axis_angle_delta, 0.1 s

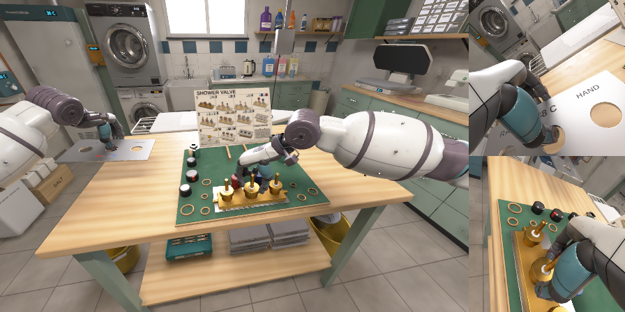R 659 -148 76, -1 0 -100, 60 80 0, 28, tips 21 24 153, 22 91 155, 9 53 86. L 924 345 142, 19 0 -98, -98 0 -19, 50, tips 22 -23 153, 30 -93 155, 6 -93 154. Base. Head -10 33. Camera 240 -15 478, 83 -14 -55, -17 -99 0

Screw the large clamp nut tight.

right position: -0.2 0.0 0.2; rotation: 0.02 -0.03 -1.00 18.0; gripper: 1.3; thumb: 0.1 1.0 -0.2; index: 0.1 -1.3 -0.2; middle: 0.0 0.0 -0.4
left position: -0.1 0.0 0.2; rotation: 0.07 0.99 0.08 0.3; gripper: 3.5; thumb: 0.0 -1.3 -0.2; index: 0.0 0.9 -0.1; middle: 0.0 0.5 -0.1
base: 0.0 0.0 0.0
head: 0.0 0.1
